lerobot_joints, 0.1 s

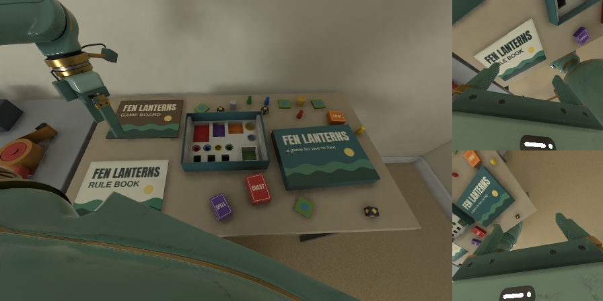R joints 113 -9 81 65 29 136 71, 531 -438 392, 0 0 -100, 0 -100 0, 110. L joints 21 102 -21 121 148 -106 41, 287 403 231, -26 -21 -94, -26 -92 28, 110. Torso joints 342. Base. Camera 129 26 563, 49 20 -85, 37 -93 0
{"right_j1.pos": 112.8, "right_j2.pos": -9.1, "right_j3.pos": 81.3, "right_j4.pos": 64.6, "right_j5.pos": 29.3, "right_j6.pos": 135.7, "right_j7.pos": 71.1, "right_grip.pos": 100, "left_j1.pos": 21.4, "left_j2.pos": 101.6, "left_j3.pos": -20.9, "left_j4.pos": 121.5, "left_j5.pos": 147.6, "left_j6.pos": -105.7, "left_j7.pos": 41.1, "left_grip.pos": 100, "t1.pos": 341.7, "forward.pos": 0.0, "left.pos": 0.0, "turn_left.pos": 0.0}

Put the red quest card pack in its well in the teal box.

{"right_j1.pos": 112.2, "right_j2.pos": -9.1, "right_j3.pos": 81.2, "right_j4.pos": 64.7, "right_j5.pos": 30.0, "right_j6.pos": 135.4, "right_j7.pos": 71.3, "right_grip.pos": 100, "left_j1.pos": 25.9, "left_j2.pos": 87.7, "left_j3.pos": -28.7, "left_j4.pos": 124.3, "left_j5.pos": 142.5, "left_j6.pos": -113.5, "left_j7.pos": 40.3, "left_grip.pos": 100, "t1.pos": 344.6, "forward.pos": 0.0, "left.pos": 0.2, "turn_left.pos": 0.0}
